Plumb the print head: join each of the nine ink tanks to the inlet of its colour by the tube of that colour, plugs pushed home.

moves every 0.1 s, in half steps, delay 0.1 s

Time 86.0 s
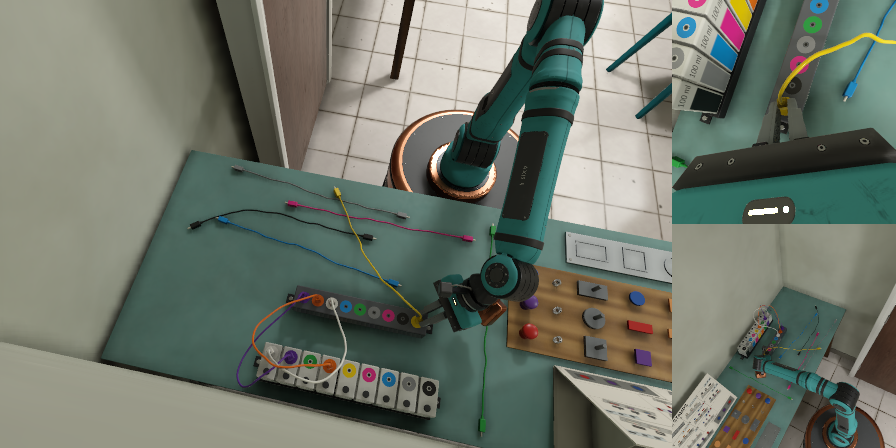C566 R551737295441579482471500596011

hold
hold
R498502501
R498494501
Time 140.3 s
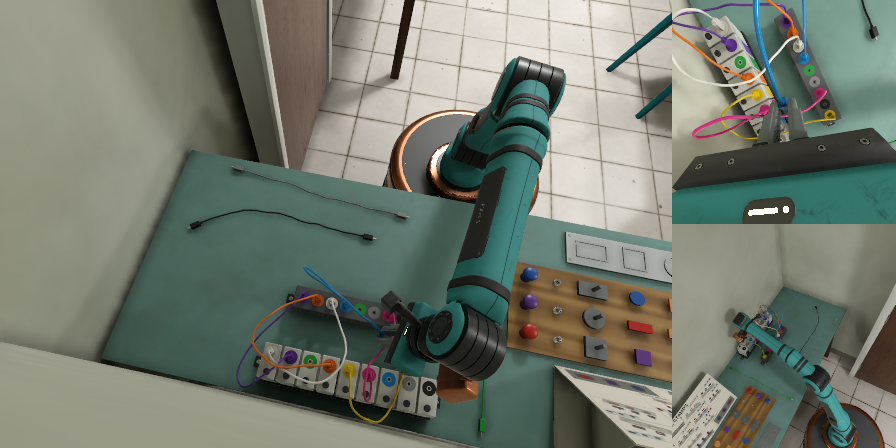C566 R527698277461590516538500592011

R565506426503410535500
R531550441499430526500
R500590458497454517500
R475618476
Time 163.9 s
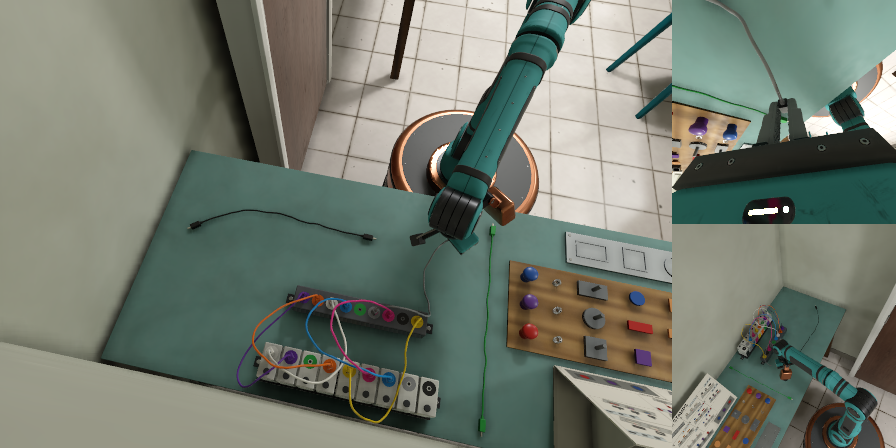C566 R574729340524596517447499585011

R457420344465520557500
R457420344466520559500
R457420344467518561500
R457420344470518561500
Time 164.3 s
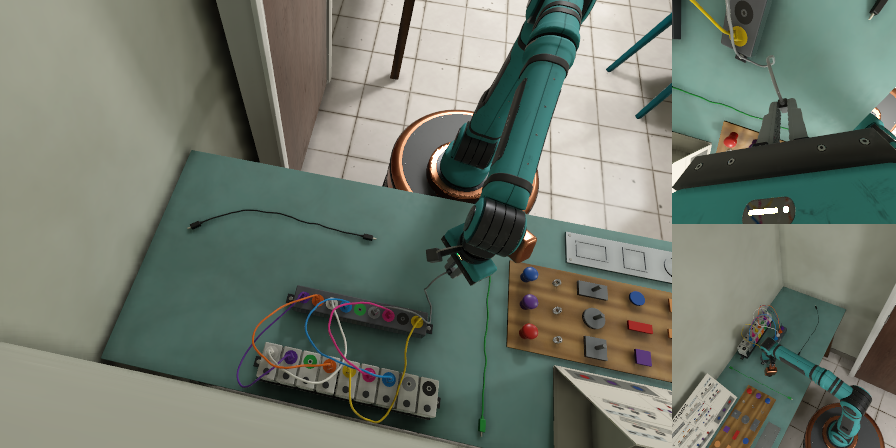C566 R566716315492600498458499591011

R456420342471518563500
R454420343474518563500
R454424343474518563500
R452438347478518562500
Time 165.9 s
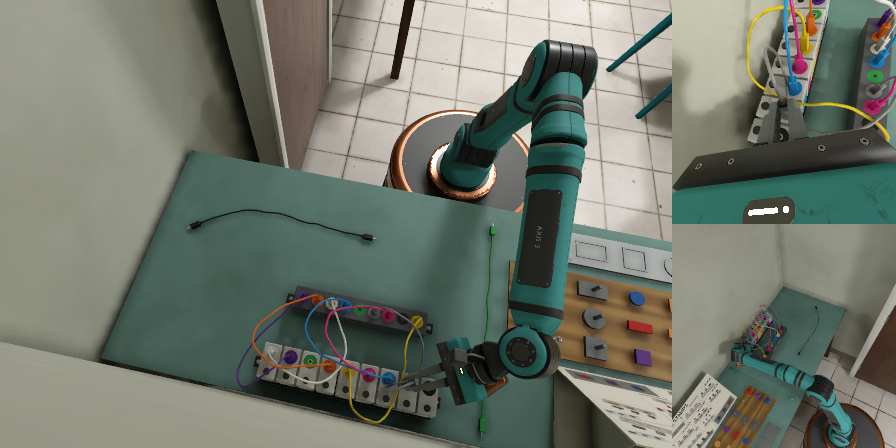C566 R541720260426566484479500598011

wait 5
R498496504
hold
hold
hold
hold
R500502503
R500506500
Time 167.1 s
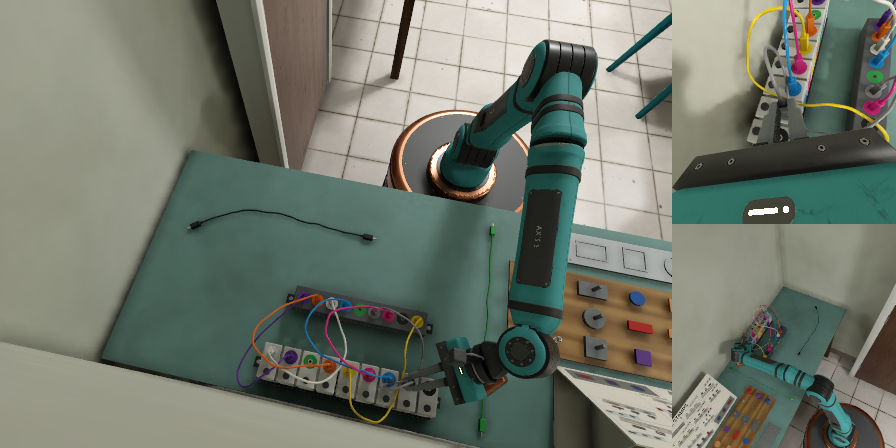C566 R541720260426566484479500598011

R500512500
R500514500
R498520501
R498522501
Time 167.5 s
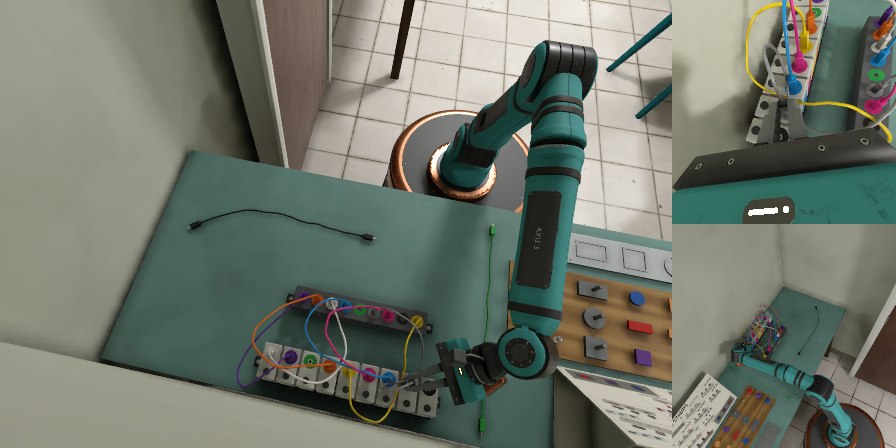C566 R541721260426565484479500598011

R498524501
R498526501
hold
hold
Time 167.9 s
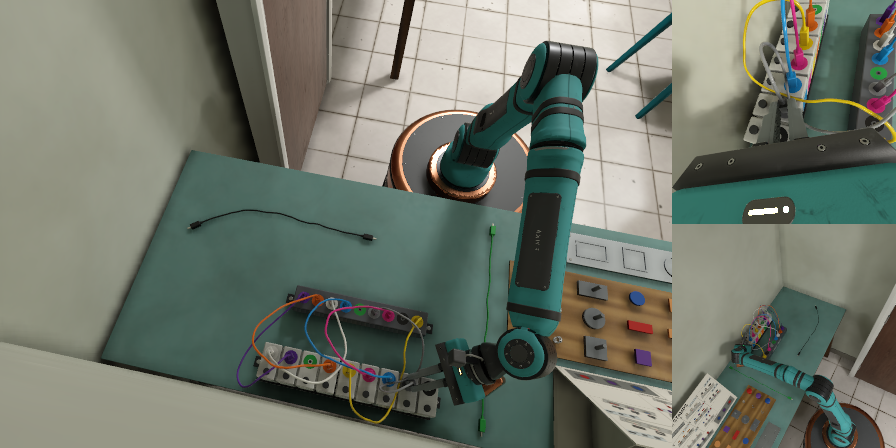C566 R541723260425564484479500598011

hold
R498506501
R497496502
R497494502
hold
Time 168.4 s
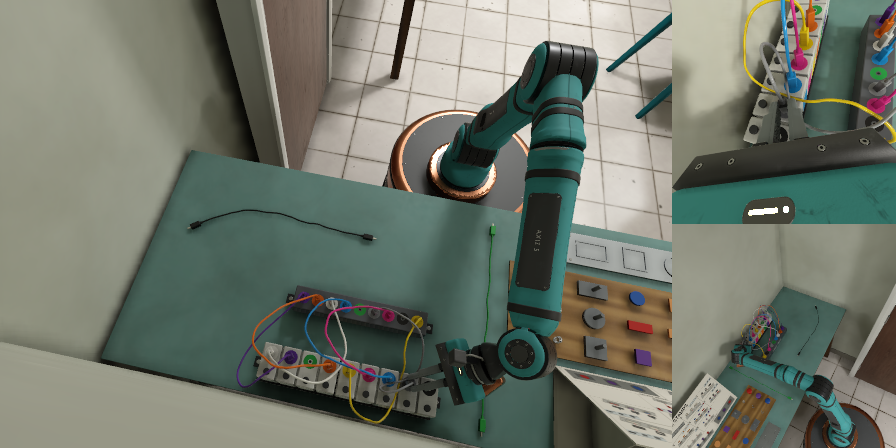C566 R541723260425565484479500598011

hold
R498494501498500501510
R498494501498500501509
hold
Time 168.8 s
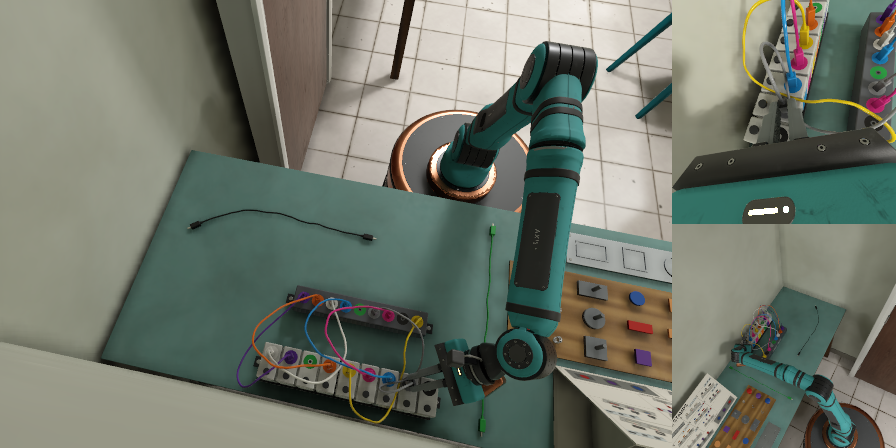C566 R541723260426566484479500598015

R500496503
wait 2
R502488503
R505476504
R512446506
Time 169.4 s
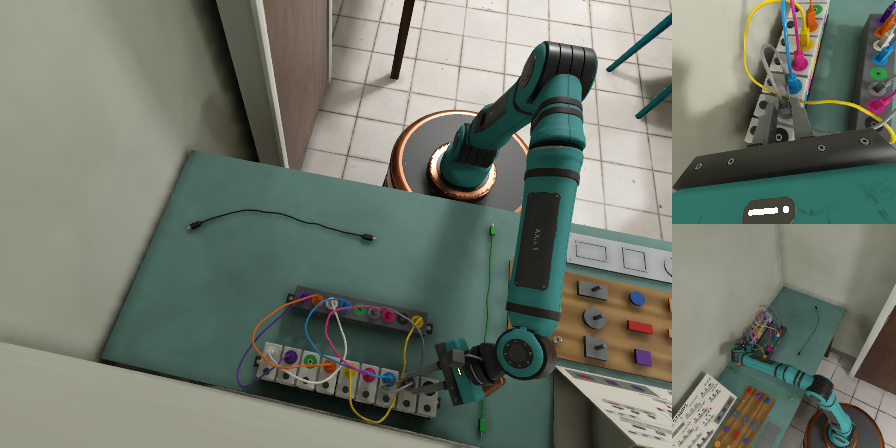C566 R541722260426565484479500598020

R520416508
R526384509
R528372512502500499500
R525382524503502493500
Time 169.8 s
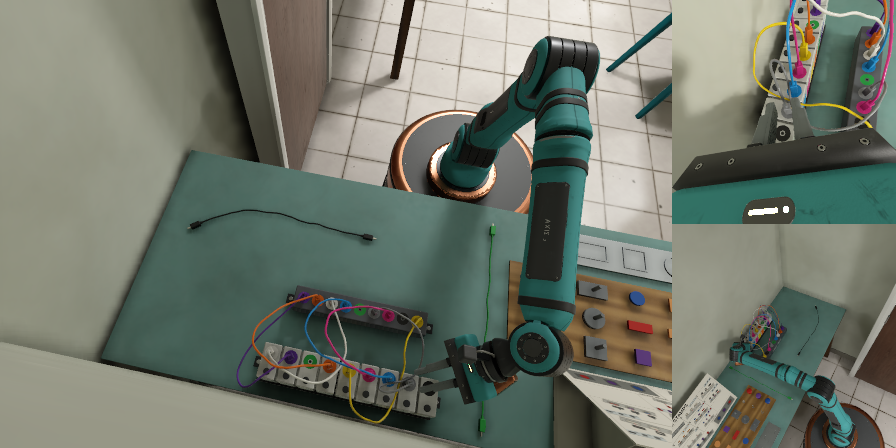C566 R544711260426565484479500598020

R516406543502504486500
R499454577505510472500
R482502609507516458507
R467542635509520447500
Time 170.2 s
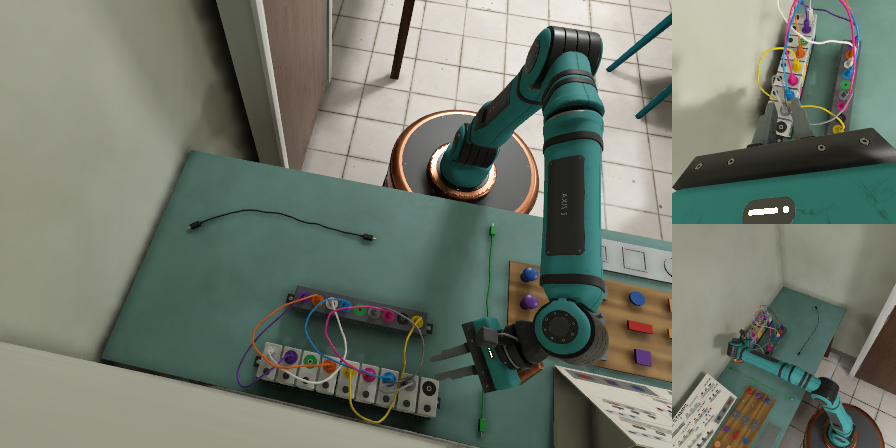C566 R547695266431571486481500598020

R461562648508520443500
R459572652507522438500
R459574655506522437500
R459574655503522436500
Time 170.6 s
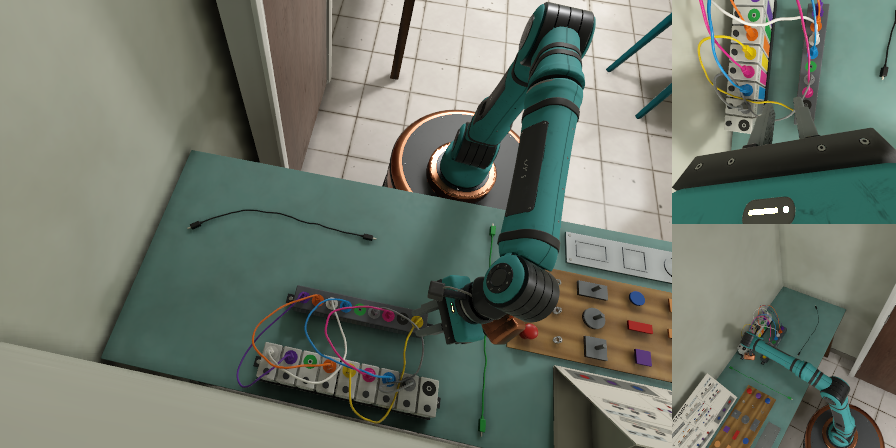C566 R541704289455589496492500600027

R457574656502522437500
R460574657499524437500
R459574655499524437500
R459574655496524436500
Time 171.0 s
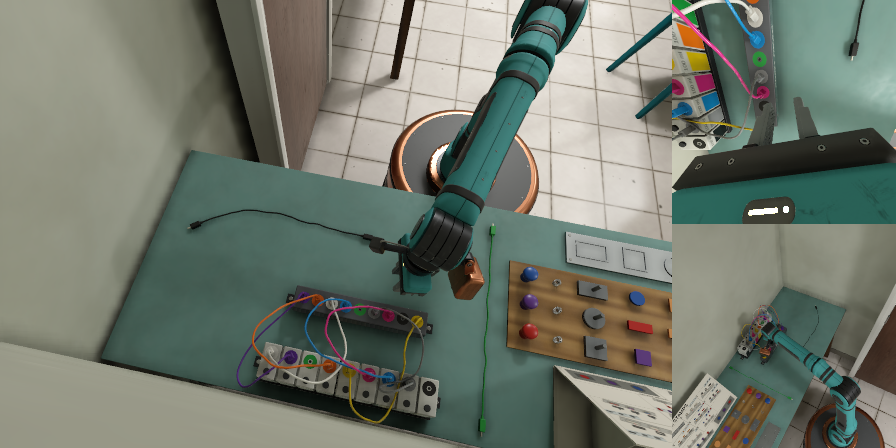C566 R535716314489599500504501600027

R459576652494522437500
R462580646492520441500
R467582632491518447500
R475572599495514462500
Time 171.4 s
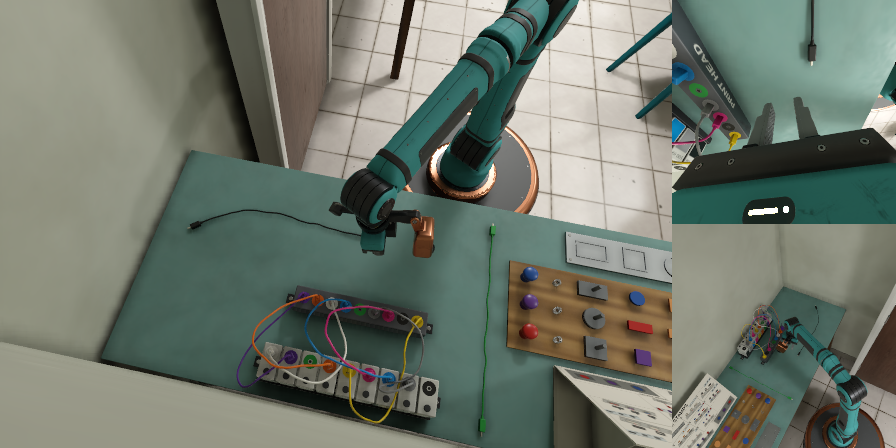C566 R528729339524597495517501599027

R484556563497510475500
R495532531
R499516513
hold
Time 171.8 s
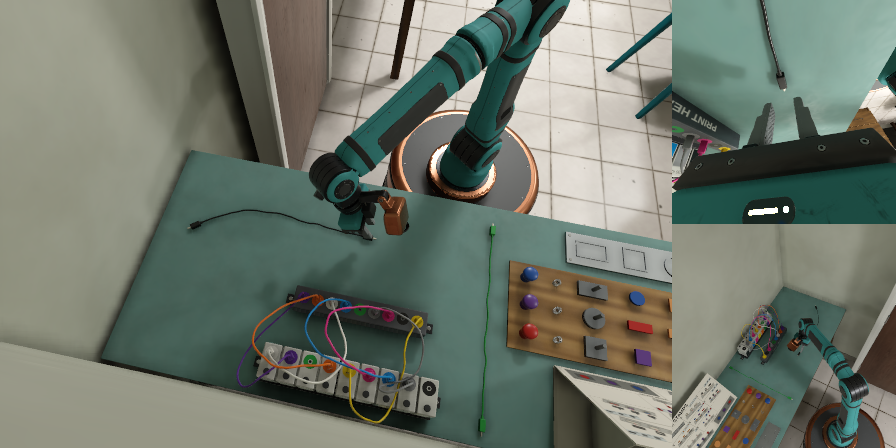C566 R525739352541591490524500597027

hold
hold
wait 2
R502498499
R503498498
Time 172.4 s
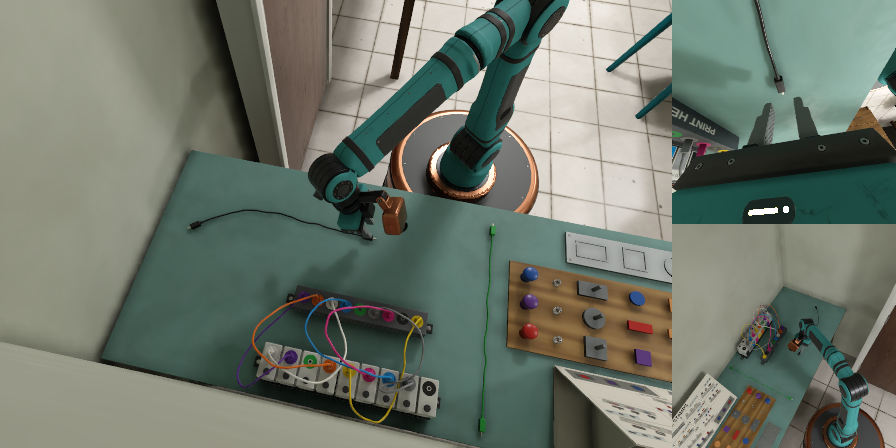C566 R525740353541591490524500597027

hold
hold
hold
R501502502498500494500
R501506502496500484500
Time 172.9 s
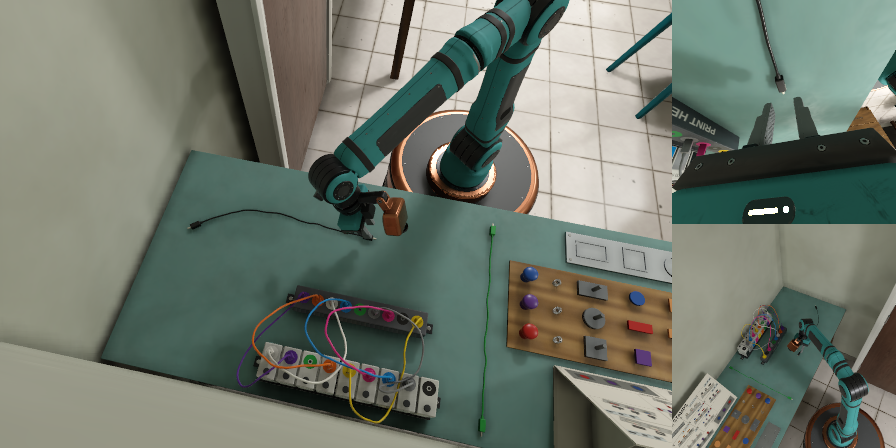C566 R525740352541591490524500597027

R500520500490502463500
R502530499486502443500
R502538499485502434500
R500540500486502439500
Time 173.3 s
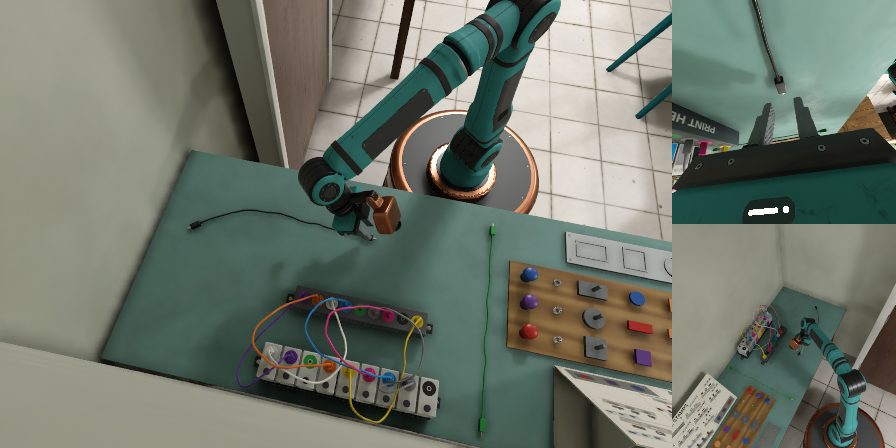C566 R525743352556582486524500597027

R500534500490502458500
R503526500
R503514500499500491500
R503506500500500497472
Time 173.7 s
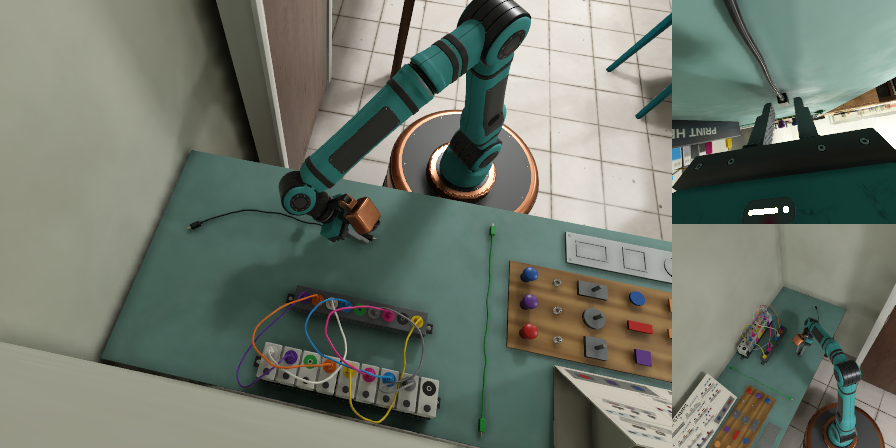C566 R525749352576562480525500597027

hold
R503498500
hold
hold
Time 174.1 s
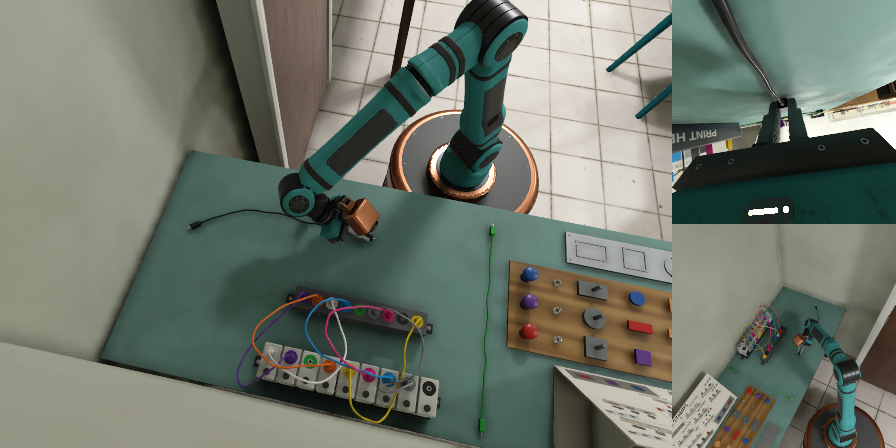C566 R525750352577561480525499597012

hold
R503484498501498504500
R507468493501492509500
R518446480504480522500
R531434468505468534500
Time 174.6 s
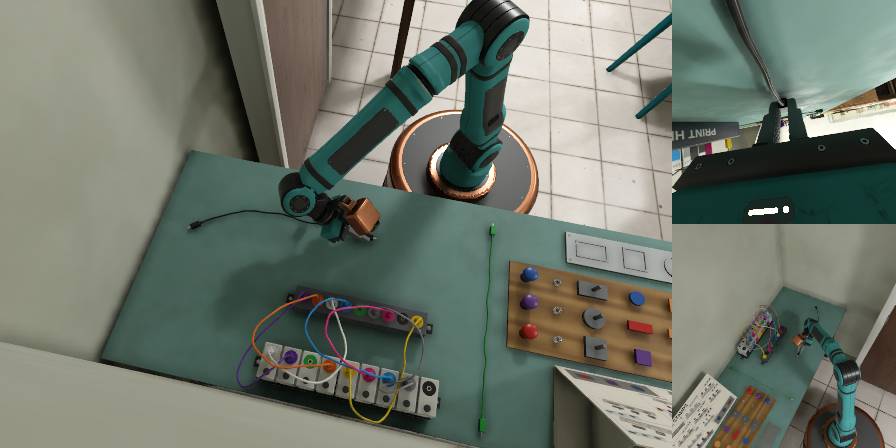C566 R525748352576563481524499597011

R548432453504456546500
R558436444501450556500
R565444436497446561500
R568448434492444565500
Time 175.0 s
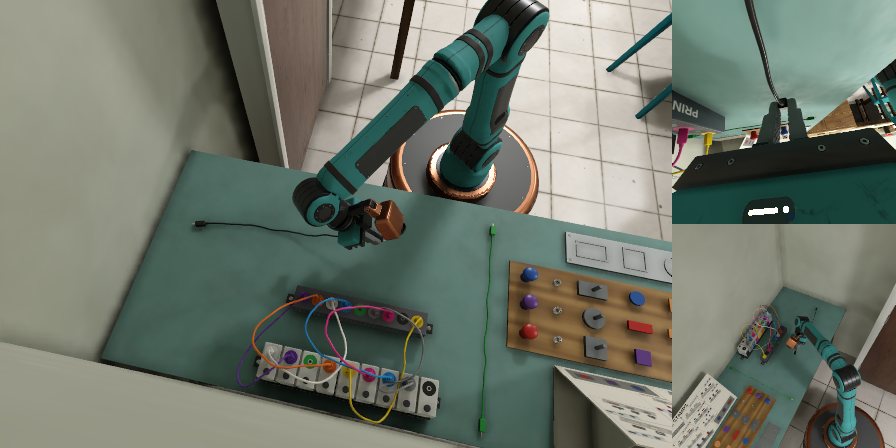C566 R531738345561579498503500600011

R569454431486442569500
R567458425478442575500
R562468416468444585500
R554476404455446592500
